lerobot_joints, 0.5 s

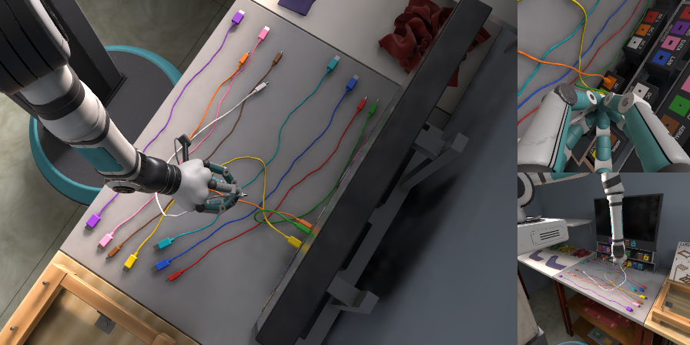R joints 26 66 109 -56 -47 43, 598 -91 143, 67 35 -65, 74 -31 60, 5, tips 0 -18 144, 5 -6 143, 7 5 144, -4 3 143, -14 0 146. Torso joints 915. Base. Camera 748 -245 1274, -11 19 -98, 85 53 1
{"j1.pos": 26.0, "j2.pos": 66.4, "j3.pos": 109.3, "j4.pos": -56.4, "j5.pos": -47.0, "j6.pos": 42.7, "grip.pos": 3, "thumb_x.pos": 0.0, "thumb_y.pos": -18.3, "thumb_z.pos": 144.4, "index_x.pos": 4.5, "index_y.pos": -6.0, "index_z.pos": 142.9, "middle_x.pos": 6.9, "middle_y.pos": 4.8, "middle_z.pos": 143.7, "ring_x.pos": -3.7, "ring_y.pos": 3.5, "ring_z.pos": 142.9, "little_x.pos": -14.3, "little_y.pos": -0.4, "little_z.pos": 146.3, "t1.pos": 915.0, "forward.pos": 0.0, "left.pos": 0.0, "turn_left.pos": 0.0}

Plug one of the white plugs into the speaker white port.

{"j1.pos": 14.2, "j2.pos": 63.5, "j3.pos": 118.0, "j4.pos": -21.0, "j5.pos": -56.4, "j6.pos": 37.9, "grip.pos": 0, "thumb_x.pos": 0.0, "thumb_y.pos": -8.5, "thumb_z.pos": 138.9, "index_x.pos": -7.6, "index_y.pos": 2.8, "index_z.pos": 133.6, "middle_x.pos": -4.3, "middle_y.pos": -5.8, "middle_z.pos": 133.6, "ring_x.pos": 4.8, "ring_y.pos": -6.8, "ring_z.pos": 133.5, "little_x.pos": 8.1, "little_y.pos": 2.0, "little_z.pos": 132.5, "t1.pos": 915.0, "forward.pos": 0.1, "left.pos": 0.0, "turn_left.pos": 0.0}
